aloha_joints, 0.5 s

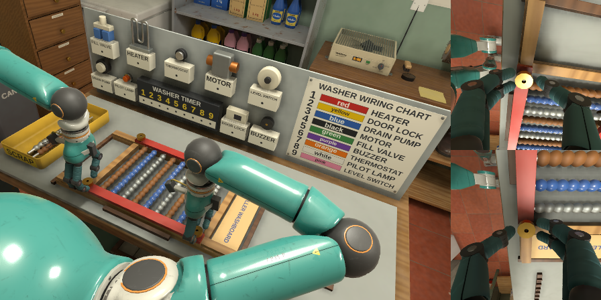R joints 103 81 -55 141 -73 94 -97, 334 -192 69, 0 -1 -100, 100 6 0, 32, tips 0 -25 145, 12 24 147, -12 24 146. L joints 130 73 -84 138 -72 80 98, 338 136 70, 1 0 -100, 99 11 1, 31, tips 0 24 145, 12 -24 147, -12 -24 147. Torso joints 385. Base. Camera -93 -379 710, 73 25 -64, 41 -91 11
[2.261, 1.271, -1.459, 2.413, -1.255, 1.402, 1.706, 0.25, 0.000, 0.024, 0.145, 0.012, -0.024, 0.147, -0.012, -0.024, 0.147, 1.805, 1.409, -0.960, 2.461, -1.276, 1.643, -1.695, 0.25, 0.000, -0.025, 0.145, 0.012, 0.024, 0.147, -0.012, 0.024, 0.146, 0.385, 0.000, 0.000, 0.000]

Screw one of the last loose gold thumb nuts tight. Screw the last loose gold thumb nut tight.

[2.346, 1.275, -1.563, 2.419, -1.246, 1.347, 2.679, 0.15, 0.000, 0.018, 0.145, 0.012, -0.016, 0.147, -0.012, -0.016, 0.147, 1.739, 1.387, -0.886, 2.457, -1.287, 1.682, -2.674, 0.16, 0.000, -0.018, 0.145, 0.012, 0.016, 0.147, -0.012, 0.018, 0.146, 0.385, 0.000, 0.000, 0.000]
